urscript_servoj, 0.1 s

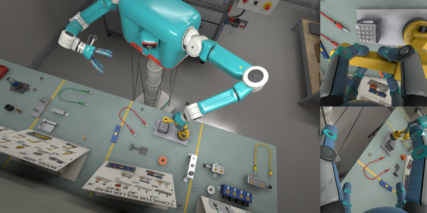R joints 41 42 -30 108 114 -84 34, 343 -96 322, -41 76 -51, 89 46 -3, 126, tips 0 -73 123, 72 0 123, 0 72 123, -72 0 123. L joints 25 101 -52 123 96 -48 4, 318 420 185, 11 -25 -96, -91 37 -20, 28, tips 0 19 122, 19 0 123, 0 -22 124, -21 0 121. Torso joints 614. Base. Camera 674 501 1080, -38 -22 -90, -64 76 9
servoj([0.7148, 0.7295, -0.5282, 1.8844, 1.9968, -1.4680, 0.6003]) # right
rq_move(0) # right
set_thumb([0.000, -0.073, 0.123]) # right
set_index([0.072, 0.000, 0.123]) # right
set_middle([0.000, 0.072, 0.123]) # right
set_ring([-0.072, 0.000, 0.123]) # right
servoj([0.4355, 1.7613, -0.9014, 2.1412, 1.6816, -0.8335, 0.0669]) # left
rq_move(199) # left
set_thumb([0.000, 0.019, 0.122]) # left
set_index([0.019, 0.000, 0.123]) # left
set_middle([0.000, -0.022, 0.124]) # left
set_ring([-0.021, 0.000, 0.121]) # left
set_torso([0.614])
set_base([0.000, 0.000, 0.0000])

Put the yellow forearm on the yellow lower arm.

servoj([0.4345, 1.7650, -0.9004, 2.1404, 1.6887, -0.8323, 0.0606]) # left
rq_move(225) # left
set_thumb([0.000, 0.020, 0.122]) # left
set_index([0.020, 0.000, 0.123]) # left
set_middle([0.000, -0.023, 0.124]) # left
set_ring([-0.022, 0.000, 0.121]) # left
set_base([0.000, 0.000, 0.0002])
